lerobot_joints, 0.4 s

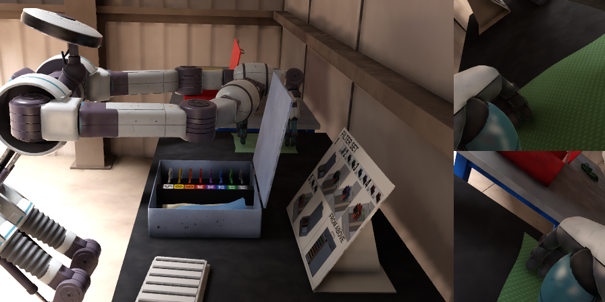R joints 122 -4 -88 64 102 -58 -27, 745 369 878, 0 -1 -100, -1 100 -1, 72, tips 22 12 153, 30 104 155, 6 104 154. L joints 122 32 -83 31 121 -92 -91, 936 365 874, -1 1 -100, 1 100 1, 72, tips 21 -12 153, 30 -104 155, 6 -104 154. Torso joints 307. Base. Camera 593 -1654 1535, 4 94 -34, 100 -3 3
{"right_j1.pos": 122.3, "right_j2.pos": -4.2, "right_j3.pos": -87.5, "right_j4.pos": 63.7, "right_j5.pos": 102.4, "right_j6.pos": -57.8, "right_j7.pos": -27.4, "right_grip.pos": 60, "right_thumb_x.pos": 21.6, "right_thumb_y.pos": 11.6, "right_thumb_z.pos": 152.9, "right_index_x.pos": 29.8, "right_index_y.pos": 103.8, "right_index_z.pos": 154.7, "right_middle_x.pos": 5.6, "right_middle_y.pos": 103.8, "right_middle_z.pos": 154.1, "left_j1.pos": 122.0, "left_j2.pos": 31.7, "left_j3.pos": -83.1, "left_j4.pos": 30.6, "left_j5.pos": 120.7, "left_j6.pos": -91.9, "left_j7.pos": -91.1, "left_grip.pos": 60, "left_thumb_x.pos": 21.3, "left_thumb_y.pos": -11.9, "left_thumb_z.pos": 153.0, "left_index_x.pos": 29.8, "left_index_y.pos": -103.9, "left_index_z.pos": 154.6, "left_middle_x.pos": 5.9, "left_middle_y.pos": -103.9, "left_middle_z.pos": 154.3, "t1.pos": 307.1, "forward.pos": 0.0, "left.pos": 0.0, "turn_left.pos": 0.0}

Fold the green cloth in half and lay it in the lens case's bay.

{"right_j1.pos": 122.1, "right_j2.pos": -4.2, "right_j3.pos": -87.6, "right_j4.pos": 63.8, "right_j5.pos": 102.2, "right_j6.pos": -57.6, "right_j7.pos": -27.4, "right_grip.pos": 61, "right_thumb_x.pos": 21.6, "right_thumb_y.pos": 11.4, "right_thumb_z.pos": 152.9, "right_index_x.pos": 29.7, "right_index_y.pos": 103.6, "right_index_z.pos": 154.7, "right_middle_x.pos": 5.7, "right_middle_y.pos": 104.0, "right_middle_z.pos": 154.2, "left_j1.pos": 121.7, "left_j2.pos": 31.7, "left_j3.pos": -83.0, "left_j4.pos": 30.4, "left_j5.pos": 120.7, "left_j6.pos": -91.8, "left_j7.pos": -91.3, "left_grip.pos": 60, "left_thumb_x.pos": 21.4, "left_thumb_y.pos": -12.5, "left_thumb_z.pos": 153.0, "left_index_x.pos": 29.8, "left_index_y.pos": -104.1, "left_index_z.pos": 154.6, "left_middle_x.pos": 6.1, "left_middle_y.pos": -103.8, "left_middle_z.pos": 154.4, "t1.pos": 307.0, "forward.pos": 0.0, "left.pos": 0.0, "turn_left.pos": 0.0}
